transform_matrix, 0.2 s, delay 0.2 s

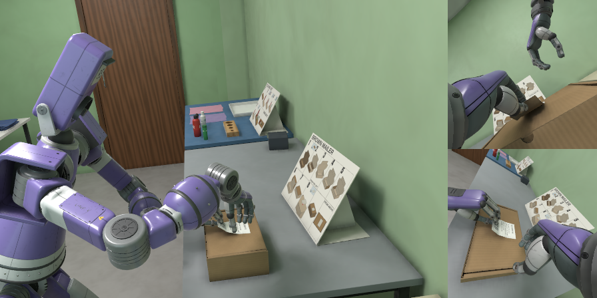R 567 -102 178, 0 0 -100, 50 87 0, 39, tips 15 20 124, 21 73 126, 4 74 125, -12 74 122. L 513 23 120, 81 0 -59, -59 0 -81, 0, tips 15 -42 124, 20 -52 125, 5 -53 125, -12 -48 121. Base. Camera 489 -1153 779, 5 94 -33, 99 -9 -9
right matrix: -0.866 0.500 0.000 0.567 0.500 0.866 0.005 -0.102 0.003 0.004 -1.000 0.178; gripper: 0.039; thumb: 0.015 0.020 0.124; index: 0.021 0.073 0.126; middle: 0.004 0.074 0.125; ring: -0.012 0.074 0.122
left matrix: -0.001 -0.586 0.810 0.513 -1.000 0.000 -0.001 0.023 0.001 -0.810 -0.586 0.120; gripper: 0.000; thumb: 0.015 -0.042 0.124; index: 0.020 -0.052 0.125; middle: 0.005 -0.053 0.125; ring: -0.012 -0.048 0.121
base: 0.000 0.000 0.000

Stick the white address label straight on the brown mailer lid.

right thumb: 0.015 0.021 0.124
left matrix: -0.001 -0.597 0.802 0.513 -1.000 0.002 0.001 0.023 -0.002 -0.802 -0.597 0.117; thumb: 0.016 -0.052 0.120; index: 0.020 -0.043 0.121; middle: 0.005 -0.049 0.123
